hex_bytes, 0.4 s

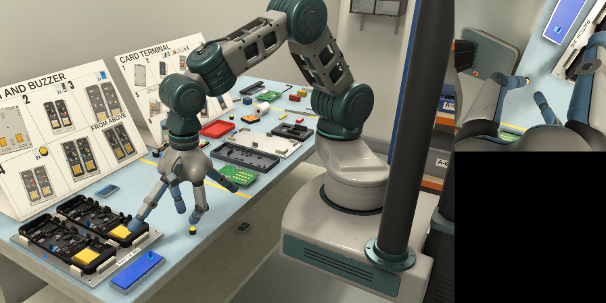R -88 529 778, -1 100 0, -60 -1 80, 27, tips 0 -23 157, 124 0 139, 0 23 157, -124 0 138. Base. Camera 586, 0 44 90, 100 0 0

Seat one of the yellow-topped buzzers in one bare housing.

7B77CA80E8007FF829D4F800800800800800800800800800800800800800800800
